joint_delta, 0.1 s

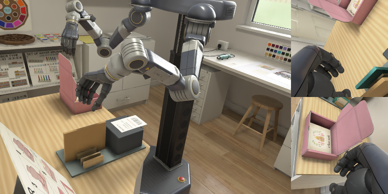R joints 55 47 -33 101 70 -112 -45, 441 -285 1013, 6 -3 -100, 48 87 0, 21, tips 15 29 124, 21 65 125, 4 65 125, -12 65 122, -27 68 109. L joints 35 61 -29 64 69 -97 -94, 610 259 1008, 43 -2 -90, 5 100 0, 33, tips 15 -23 124, 20 -71 125, 4 -71 125, -12 -71 122, -28 -73 109. Torso joints 585. Base. Camera 933 900 1389, -59 -68 -43, -78 61 10

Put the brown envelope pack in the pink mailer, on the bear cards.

R500500500500500499500499t500500500i500500500m500500500r500500500l500500500 L490524498376504515383501t500500500i500499500m500500500l500500500
